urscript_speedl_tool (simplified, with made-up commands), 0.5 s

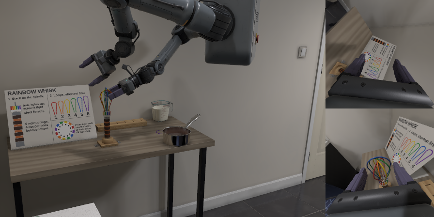R -257 360 1558, -85 43 -32, -35 1 94, 75. L -318 233 1380, -80 57 19, -49 -80 34, 80. Base. Camera 617, 0 26 96, 100 -2 0

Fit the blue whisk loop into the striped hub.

right: speedl(in_tool([0.048, -0.001, 0.005, 0.00, 0.00, 0.00]), a=5)
right: rq_move(50)
left: speedl(in_tool([0.000, 0.000, 0.000, 0.00, 0.00, 0.00]), a=5)
left: rq_move(38)
set_base([0.000, 0.000, 0.000])
